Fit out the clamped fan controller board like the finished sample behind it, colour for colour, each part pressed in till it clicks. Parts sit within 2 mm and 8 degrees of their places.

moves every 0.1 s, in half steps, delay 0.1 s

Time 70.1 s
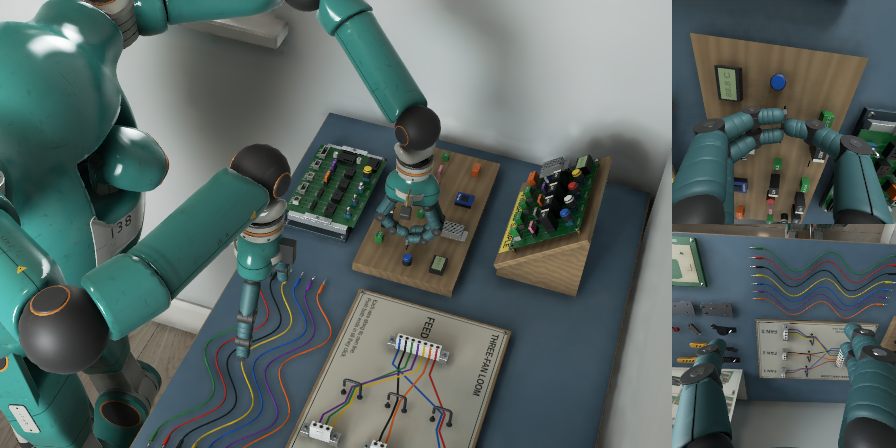C543 R488771502500600500524500597126t500425646i512574647m488574647e439722446 L548825597504600498404504526000t500508630i512492631m488492631e500732646

L451474543500504500500e476460556
L434482556500504500500e467460567
L423492564500504500500e460468576
L421498567e456478574
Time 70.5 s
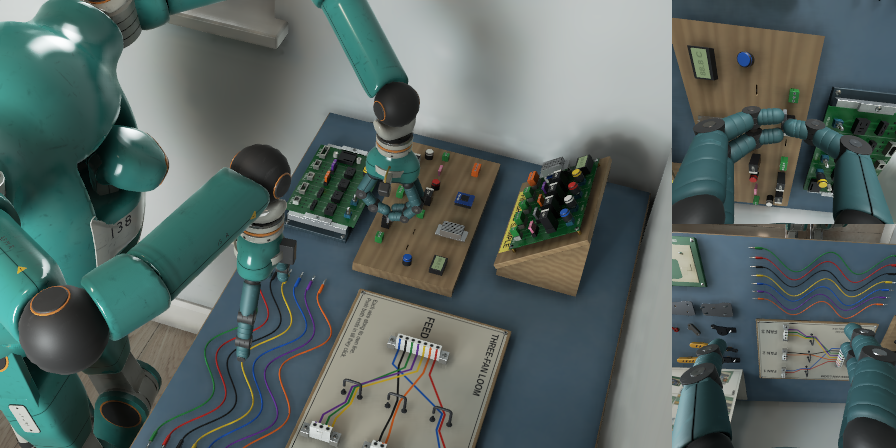C543 R488771502500600500524500597126t500425646i512574647m488574647e439722446 L538819606504600498404505529000t500508630i512492631m488492631e495724658

L421506567501504503500e454484570
L423508564e451488566
L431514557500502500500e456494555
L442516547500504500500
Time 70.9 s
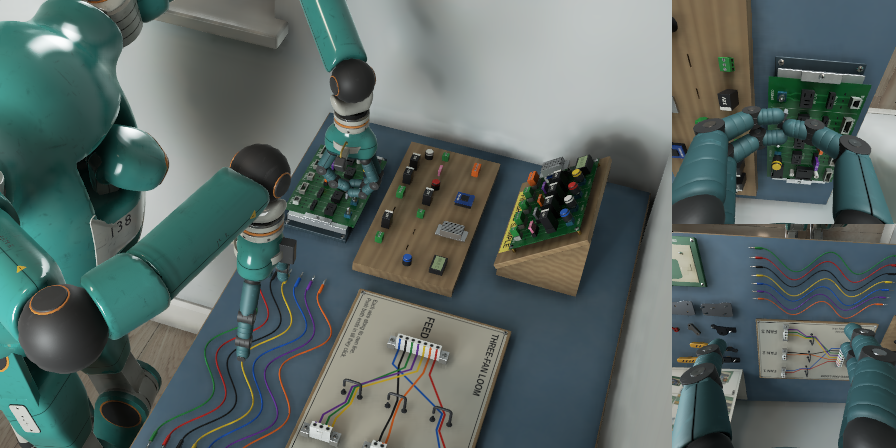C543 R488771502500600500524500597126t500425646i512574647m488574647e439722446 L519820622504600498405505531000t500507629i512492631m488497629e483720677

L459516534
L475514522501502503500
L487510511t500495497i500507496
Lt500497498i500505497m500499500
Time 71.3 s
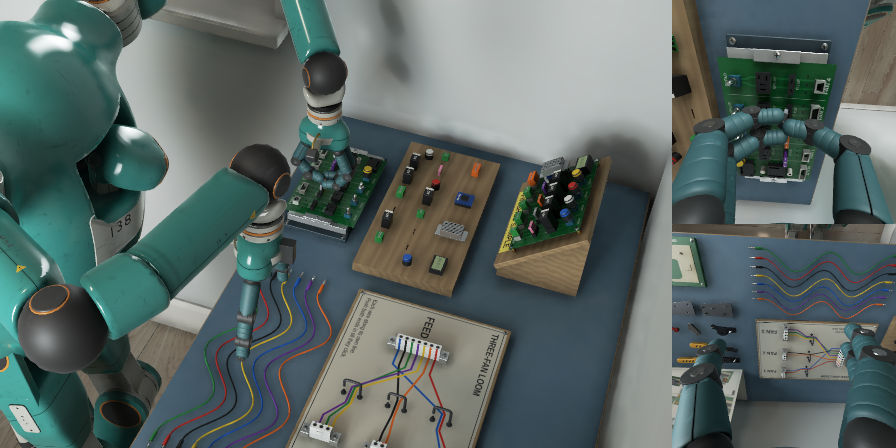C543 R488771502500600500524500597126t500425646i512574647m488574647e439722446 L511823628504600498406504533000t500507629i512492631m488497629e479720681

L500500500500500500500t500498499i500504498m500499501
L500500500
hold
L500500500500492500500
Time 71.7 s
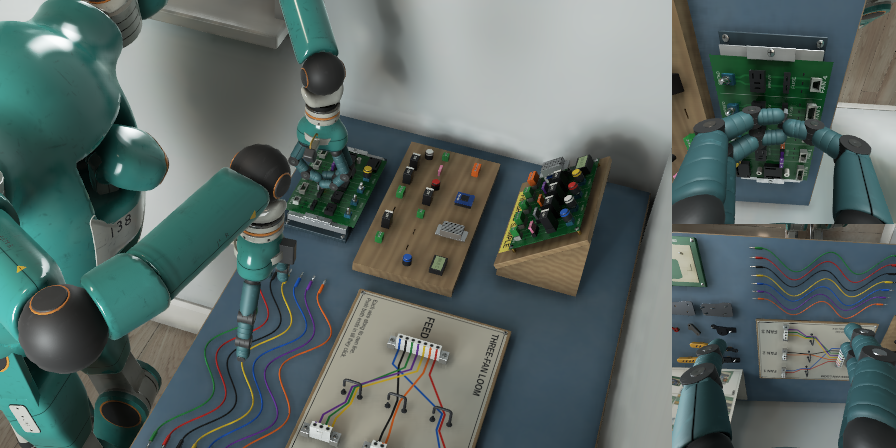C543 R488771502500600500524500597126t500425646i512574647m488574647e439721446 L511824629504600498406504533000t500507629i512492631m488496629e478721682

L501502503498480499500
L501502503497474501500
L498502503497472501500
L498500503497472501500
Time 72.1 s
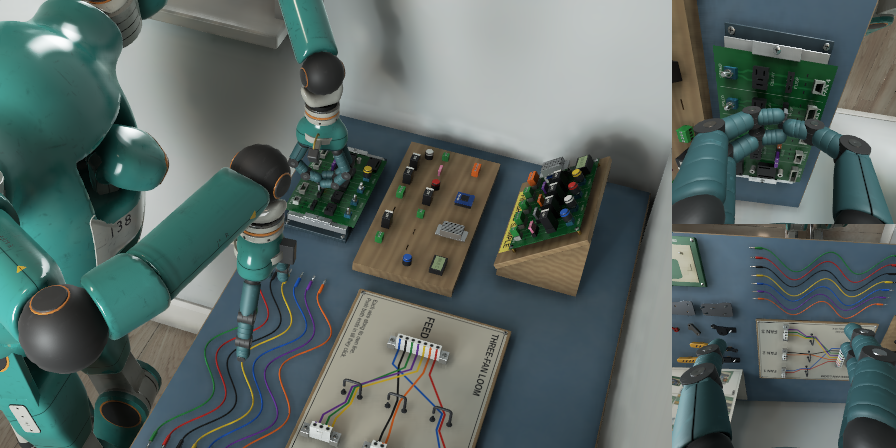C543 R488771502500600500524500597126t500425646i512574647m488574647e439721446 L511824629504600497402504519000t500507629i512492631m488496630e478721682

L499500502496472500500
L500500500497480501500
hold
L500500500500498500500
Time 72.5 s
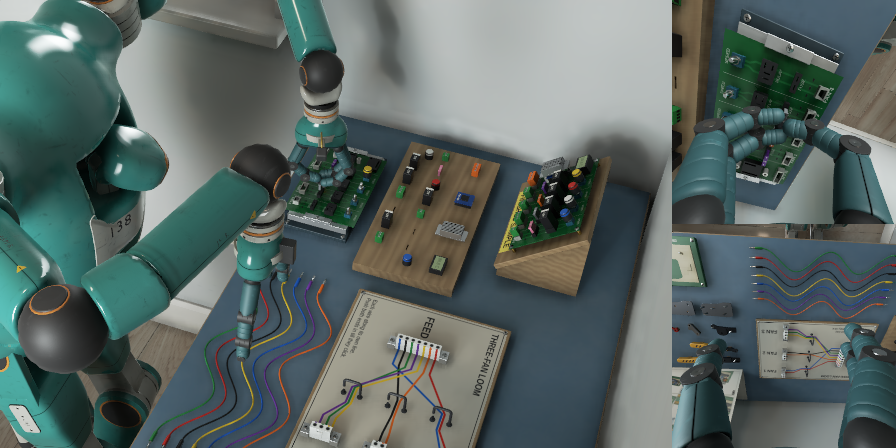C543 R488771502500600500524500597126t500425646i512574647m488574647e439721446 L510824630504600496400504502000t500507629i512492631m488496630e477721683

hold
hold
L500500500503502499500
L500500500505502499500
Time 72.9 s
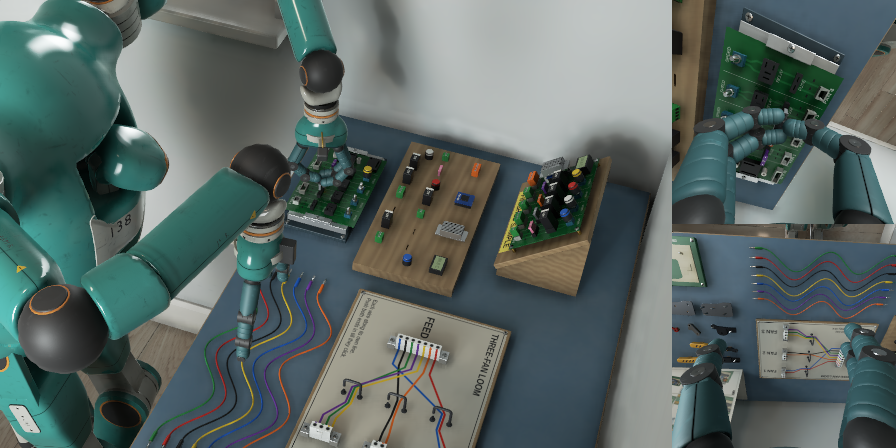C543 R488771502500600500524500597126t500425646i512574647m488574647e439721446 L510824630504600496400504502000t500507629i512492631m488496630e477721683

L499502497
L500504500
L500506500
L500506500
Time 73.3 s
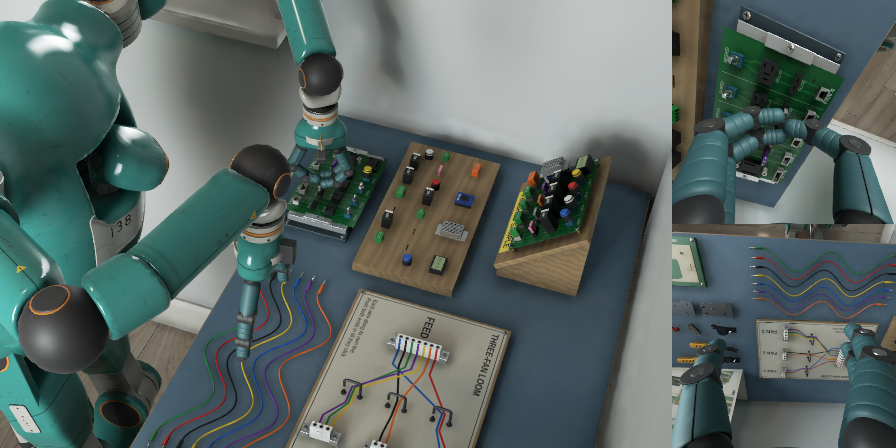C543 R488771502500600500524500597126t500425646i512574647m488574647e439722446 L510825630505600498400505502000t500507629i512492631m488496630e478722682

L500504500499500497500t500498499i500505497
L499504502499500495500t500497499m500501499
L499504502495500488500
L499504502494500483500t500496498i500506497
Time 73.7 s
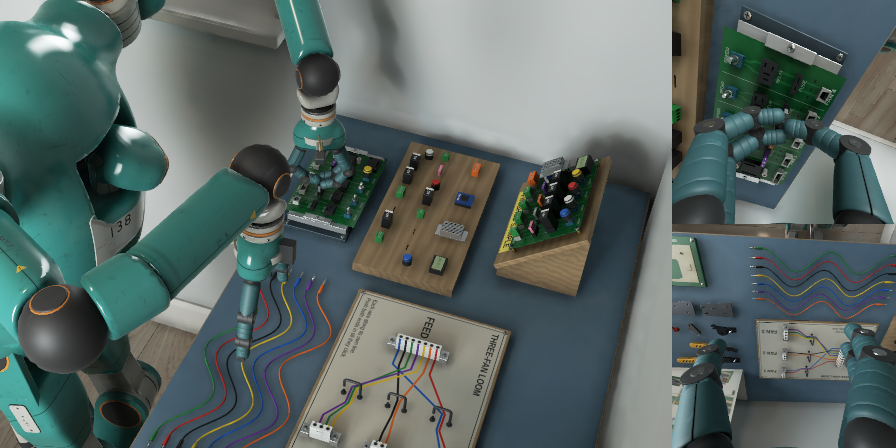C543 R488771502500600500524500597126t500425646i512574647m488574647e439721446 L510825630508600497400508502000t500507630i512492631m488496629e477722683

L497504501493500480500t500495497i500507496m500502499
L497502501492500482500t500494497
L500502500495500488500
L500502500499500495500
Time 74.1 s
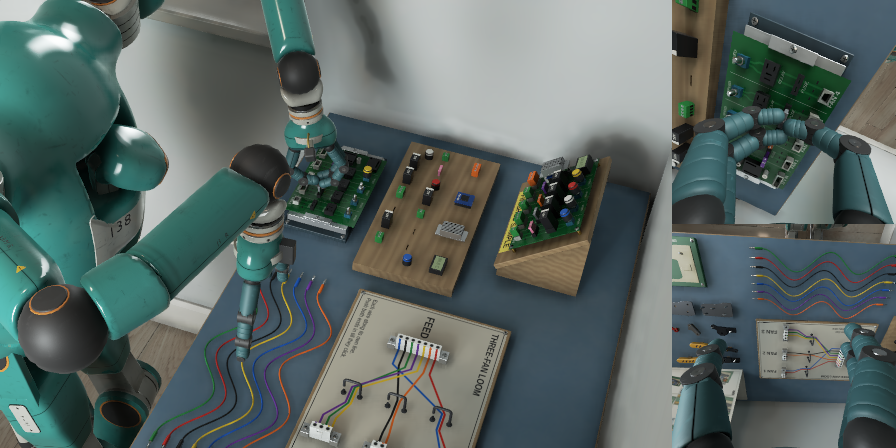C543 R488771502500600500524500597126t500425646i512574647m488574647e439722446 L510825630521598493402521502000t500507630i512492631m488497629e473722687

hold
hold
L502504501e505496496
L502506504t500491494i500511493m500505497
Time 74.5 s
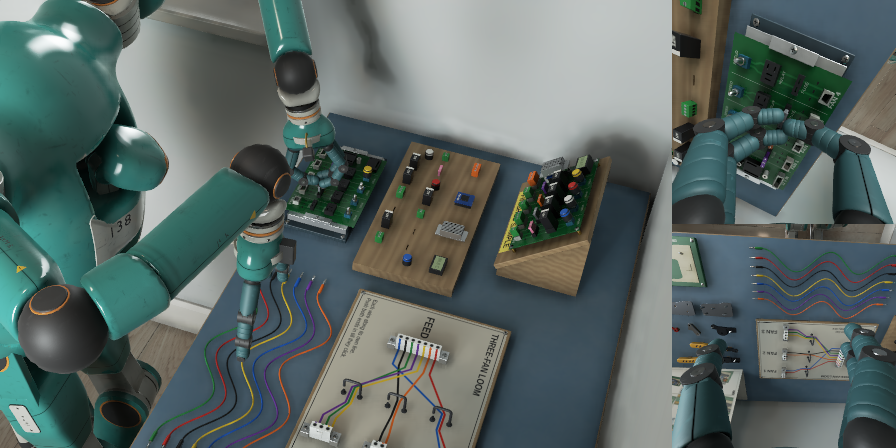C543 R488771502500600500524500597126t500425646i512574647m488574647e439722446 L510825630522597492403522502000t500507630i512492631m488497629e472723688

L501510503t500486491i500515491m500508495
L501510503t500486490i500515490m500508495
Li500516490
hold
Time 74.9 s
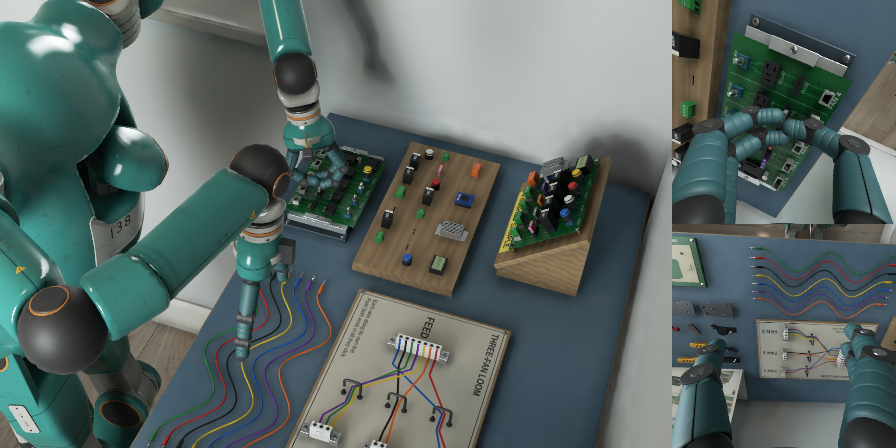C543 R488771502500600500524500597126t500425646i512574647m488574647e439722446 L510826630523597492403523502000t500506629i512491631m488499628e473722687

Lt500487491
hold
L500508504
L500512504
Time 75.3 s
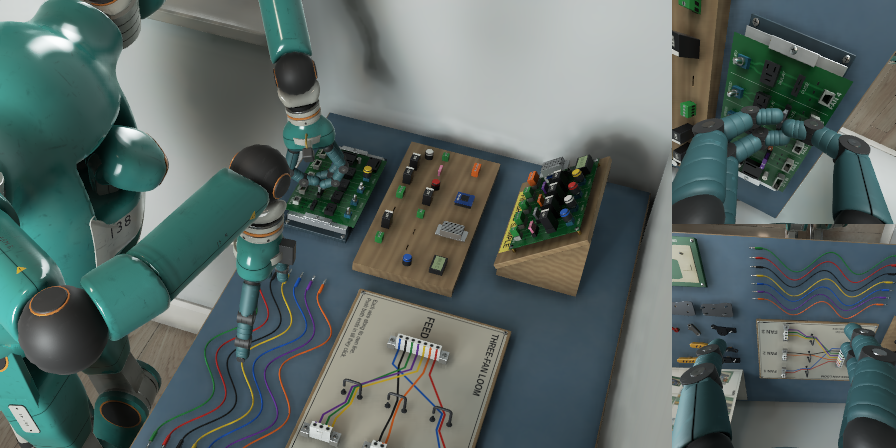C543 R488771502500600500524500597126t500425646i512574647m488574647e439722446 L510826630522597492403523502000t500506629i512491631m488499628e473722687

L499514506
L498516508
L498518508
L498518508
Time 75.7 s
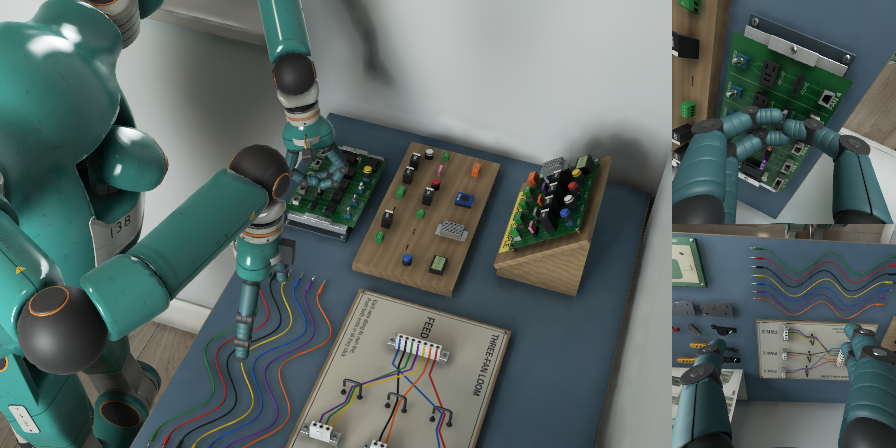C543 R488771502500600500524500597126t500425646i512574647m488574647e439722446 L510826630523597492403523502000t500506628i512490630m488500628e473722687

Lt500486490i500516493
hold
hold
L499518509
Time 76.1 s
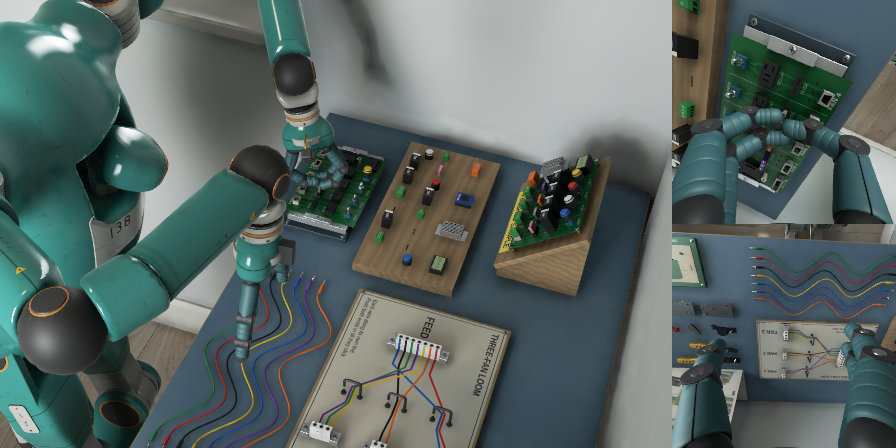C543 R488771502500600500524500597126t500425646i512574647m488574647e439722446 L510826630523597491403523502000t500506628i512490630m488500627e473723687

L501520510
L501522510
L500522512
hold
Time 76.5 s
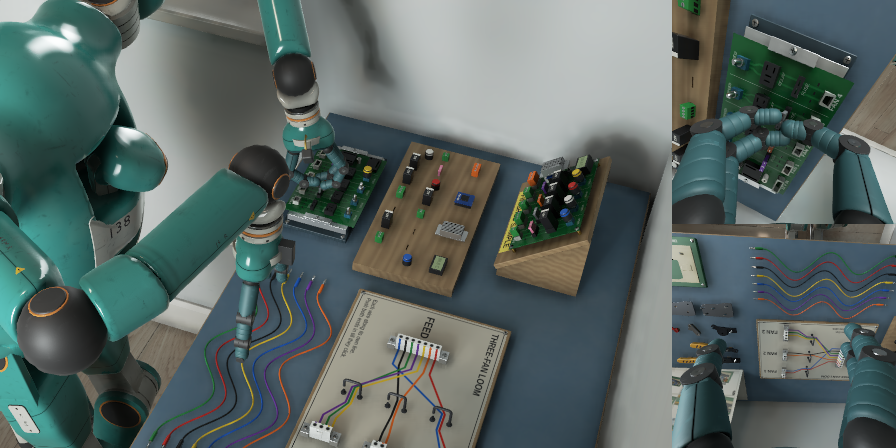C543 R488771502500600500524500597126t500425646i512574647m488574647e439722446 L510827629523597491403524502000t500506627i512490630m488500627e473723687

L497522512t500489493i500515494m500504498
Lt500491495i500513495m500502499
Lt500494497i500511497m500500501
Lt500496499i500509498m500498501
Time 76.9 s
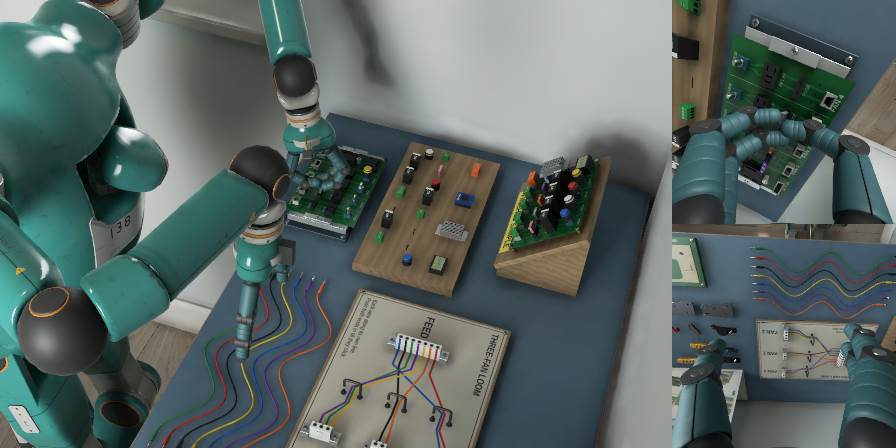C543 R488771502500600500524500597126t500425646i512574647m488574647e439722446 L511827629523597491403524502000t500505627i512489630m488500627e473723687

L496516511t500499500i500507499m500497502
L496512511
L495510509
L497506505i500506500
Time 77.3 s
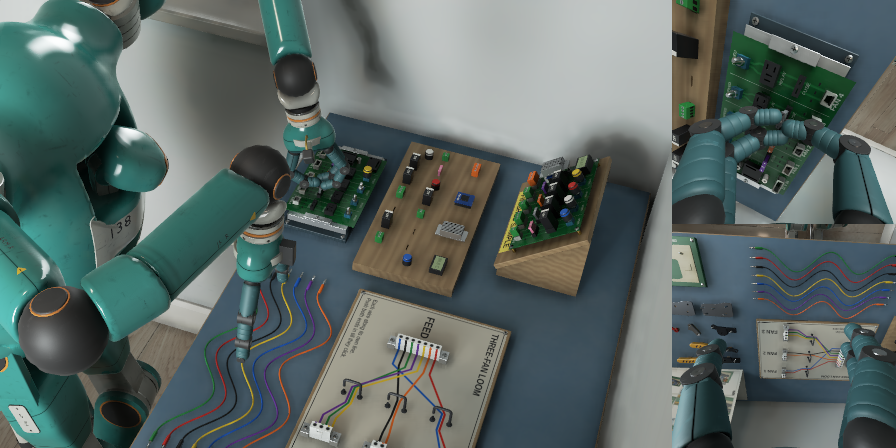C543 R488771502500600500524500597126t500425646i512574647m488574647e439722446 L510827630523597492403523502000t500506628i512490629m488497628e473723687

Lt500497499
hold
Lt500495498
hold
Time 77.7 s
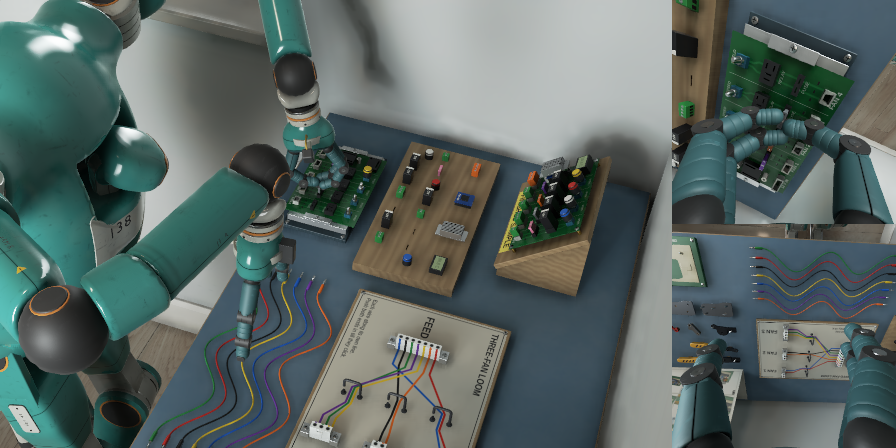C543 R488771502500600500524500597126t500425646i512574647m488574647e439722446 L510826630523597492403523502000t500507629i512491630m488497628e473723687

L498508503t500494496i500506499m500501500
L499504502500500500500
L500500500
Lt500493495i500507498m500502499
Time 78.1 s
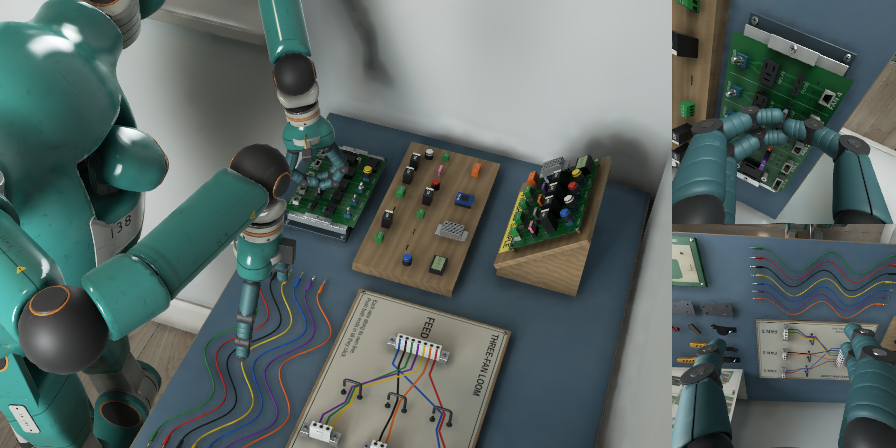C543 R488771502500600500524500597126t500425646i512574647m488574647e439722446 L510826630523597492403523502000t500506629i512491631m488497629e473723687

Lt500495496i500506498m500501499
Lt500498499i500502499
Lt500501500i500499499m500499500
Lt500503500i500498499m500497500
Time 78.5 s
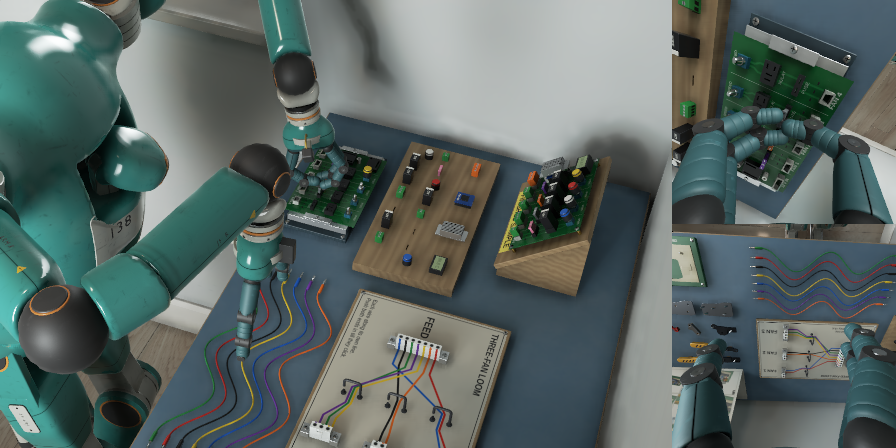C543 R488771502500600500524500597126t500425646i512574647m488574647e439722446 L510826630523597492403523502000t500506629i512491631m488498628e473723687

Lt500504500i500496499m500496500
Lt500505500i500495500m500495500
Lt500505500i500497500m500493501
Lm500494502
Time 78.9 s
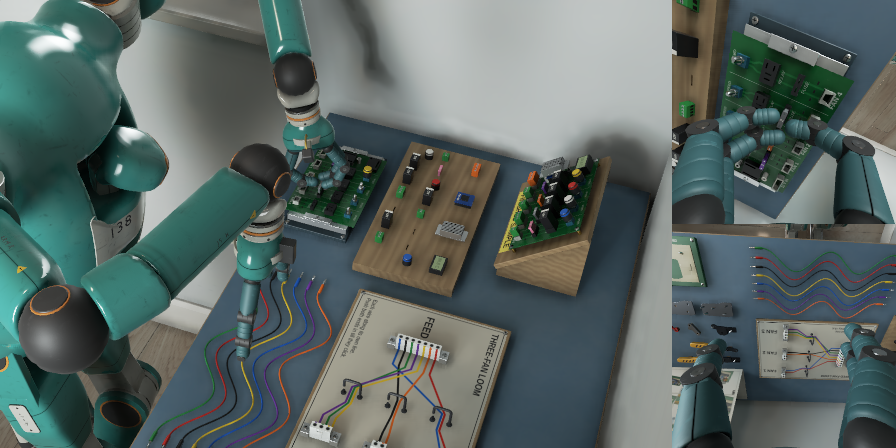C543 R488771502500600500524500597126t500425646i512574647m488574647e439722446 L510826630523597492403523502003t500511629i512487630m488493628e473723687

Li500501500m500495502
Lt500502500
L500500500500502500500t500501501
L501500498503512499500
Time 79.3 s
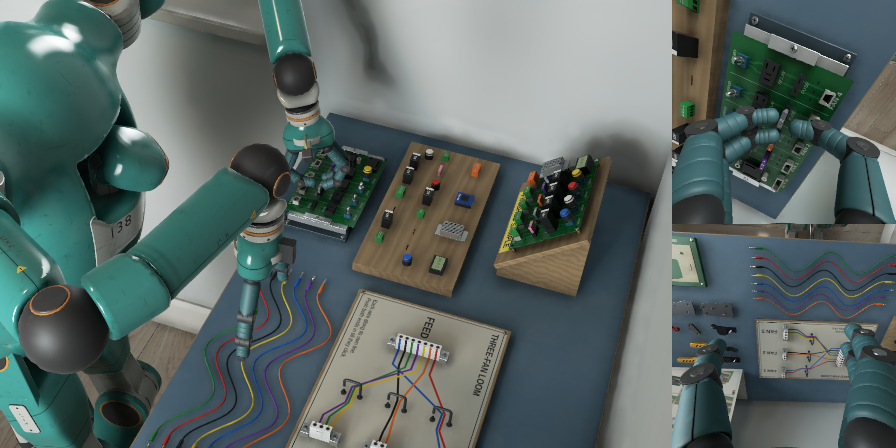C543 R488771502500600500524500597126t500425646i512574647m488574647e439722446 L510826630523597492403523502009t500514629i512487630m488488630e473723687

L502500497505522499500
L502498497505526499500
L502498497505526499500
L502498497505526499500
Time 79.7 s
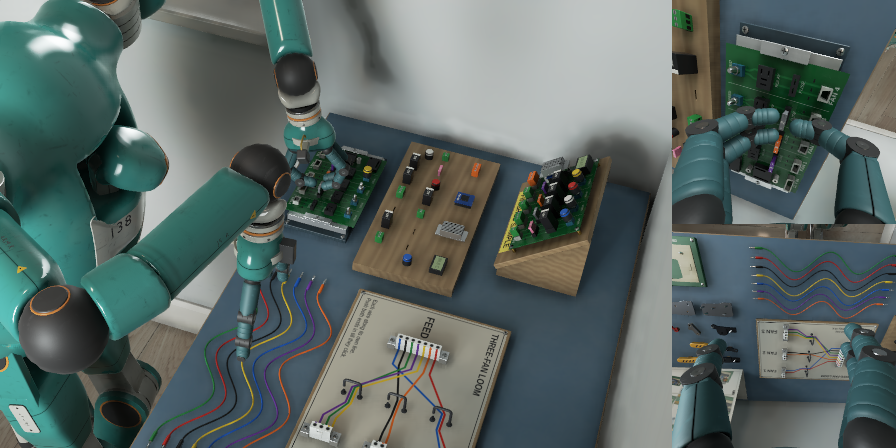C543 R488771502500600500524500597126t500425646i512574647m488574647e439722446 L511826629523597492405524518009t500514630i512487630m488488630e473722687

L502498497505526499500
L501500498504516500500
L500500500
hold
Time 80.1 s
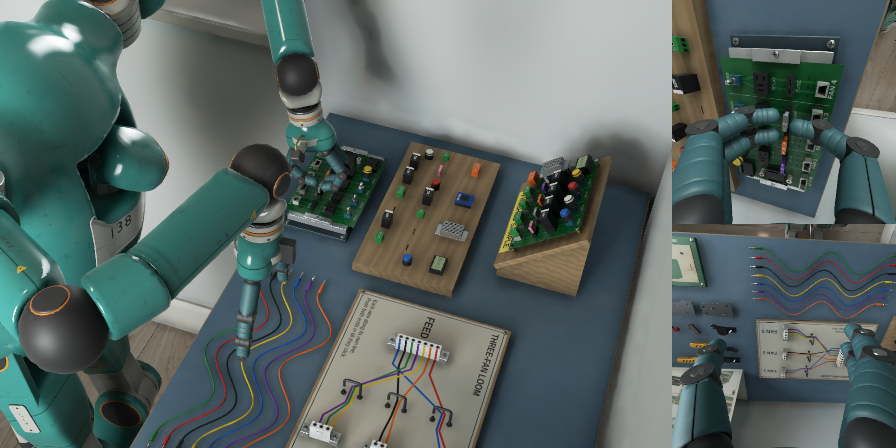C543 R488771502500600500524500597126t500425646i512574647m488574647e439722446 L511826628522597492408523533009t500514630i512487630m488488630e474722686

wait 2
Lt500495499i500504500m500504500
Li500505500m500505500
Lt500495500
Lt500496500i500505500m500505500
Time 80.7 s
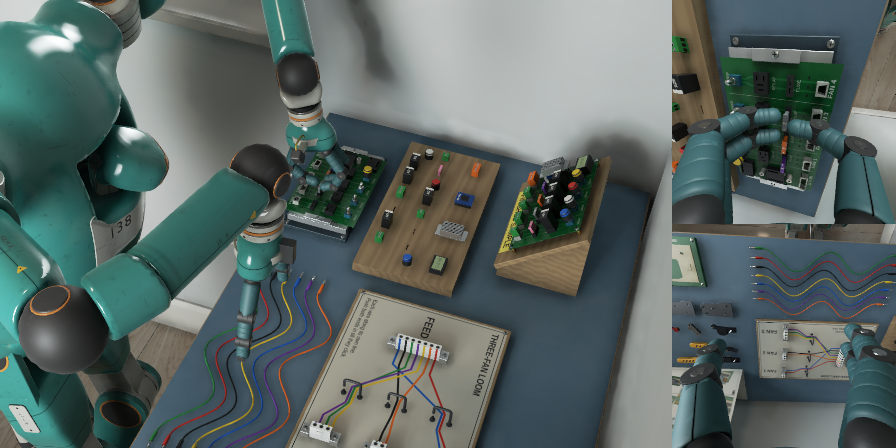C543 R488771502500600500524500597126t500425646i512574647m488574647e439722446 L511825629522597492408523532004t500511629i512490630m488490630e474722686

Li500505500m500504500
L499502502t500499498i500501499m500502498
L499506502t500493494i500504497m500507495
L499510502t500488490i500507495m500511492
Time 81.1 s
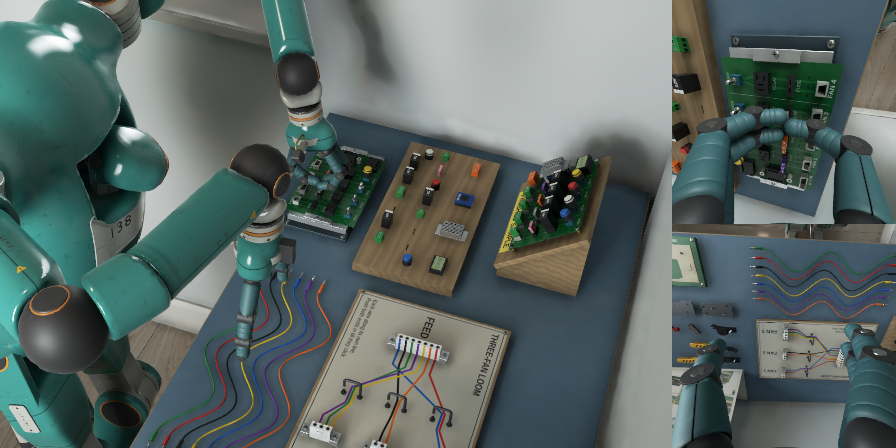C543 R488771502500600500524500597126t500425646i512574647m488574647e439722446 L511825629522597492408523533000t500509630i512494630m488492631e474722686

L499510502500500500500t500486490i500508496m500512493
L496510502m500515492
L495512501t500488492i500506497
Le506500494
